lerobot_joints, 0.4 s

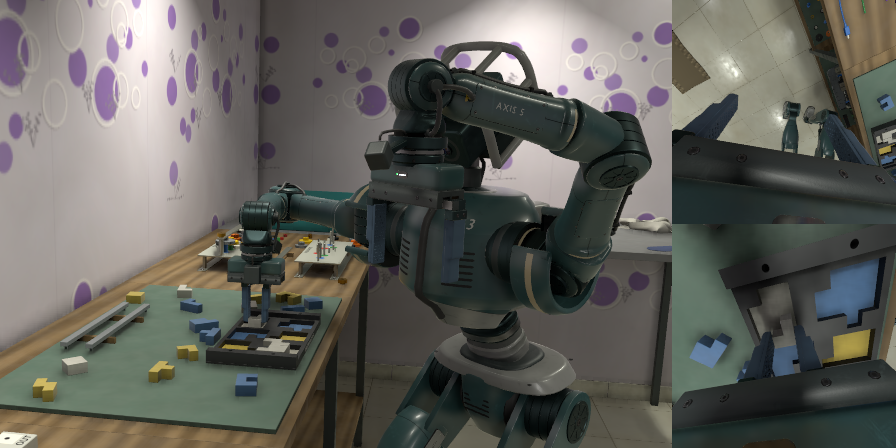R joints 88 92 -84 138 -87 92 5, 282 -338 47, 1 1 -100, -65 76 0, 27. L joints 142 33 -130 66 130 -102 22, 501 293 306, 0 0 -100, 0 -100 0, 110. Torso joints 262. Base. Camera 1152 890 499, -65 -74 -17, -75 66 3
{"right_j1.pos": 87.6, "right_j2.pos": 92.4, "right_j3.pos": -83.5, "right_j4.pos": 138.0, "right_j5.pos": -86.7, "right_j6.pos": 92.2, "right_j7.pos": 4.8, "right_grip.pos": 24, "left_j1.pos": 142.0, "left_j2.pos": 33.1, "left_j3.pos": -130.4, "left_j4.pos": 66.0, "left_j5.pos": 130.2, "left_j6.pos": -101.7, "left_j7.pos": 21.6, "left_grip.pos": 100, "t1.pos": 262.3, "forward.pos": 0.0, "left.pos": 0.0, "turn_left.pos": 0.0}

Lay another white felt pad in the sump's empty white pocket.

{"right_j1.pos": 86.9, "right_j2.pos": 92.1, "right_j3.pos": -84.1, "right_j4.pos": 138.0, "right_j5.pos": -87.7, "right_j6.pos": 91.3, "right_j7.pos": 5.2, "right_grip.pos": 22, "left_j1.pos": 142.0, "left_j2.pos": 33.1, "left_j3.pos": -130.4, "left_j4.pos": 66.0, "left_j5.pos": 130.2, "left_j6.pos": -101.7, "left_j7.pos": 21.6, "left_grip.pos": 100, "t1.pos": 262.3, "forward.pos": 0.1, "left.pos": 0.0, "turn_left.pos": 0.0}
